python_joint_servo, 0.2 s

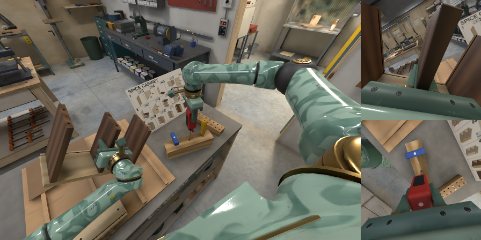R joints 86 54 -95 95 115 -99 -6, 467 -317 1115, -1 -2 -100, 98 -21 -1, 42. L joints 40 12 -79 91 -9 -108 87, 524 58 1103, 96 25 -11, 13 -77 -63, 16. Torso joints 514. Base. Head -30 45. Camera 94 -41 1554, 61 -35 -71, -50 -87 0
right.servo_j([1.496, 0.945, -1.655, 1.655, 2.013, -1.721, -0.111])
right.gripper.move(0.042)
left.servo_j([0.703, 0.210, -1.378, 1.591, -0.150, -1.889, 1.516])
left.gripper.move(0.016)
torso.move(0.514)
base.move(0.000, 0.000, 0.000)
head.move(-0.525, 0.786)

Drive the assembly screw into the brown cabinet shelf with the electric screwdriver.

right.servo_j([1.498, 0.948, -1.655, 1.661, 2.014, -1.722, -0.107])
right.gripper.move(0.001)
left.servo_j([0.658, 0.211, -1.351, 1.570, -0.230, -1.805, 1.706])
left.gripper.move(0.000)
head.move(-0.522, 0.785)
